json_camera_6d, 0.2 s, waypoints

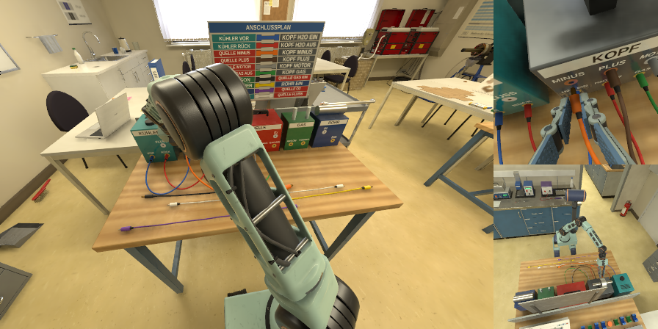R -276 -86 746, -8 25 97, 99 -9 11, 16. Base. Head -9 41. Camera 547, 0 -75 -66
{"arm": {"position": [-0.276, -0.086, 0.746], "rotation": [-0.114, -0.965, 0.236, 0.990, -0.091, 0.109], "gripper": 0.016}, "base": [0.000, 0.000, 0.000], "head": [-0.151, 0.720]}

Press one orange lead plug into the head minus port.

{"arm": {"position": [-0.277, -0.092, 0.752], "rotation": [-0.120, -0.962, 0.245, 0.989, -0.094, 0.117], "gripper": 0.000}, "base": [0.000, 0.000, 0.000], "head": [-0.148, 0.720]}
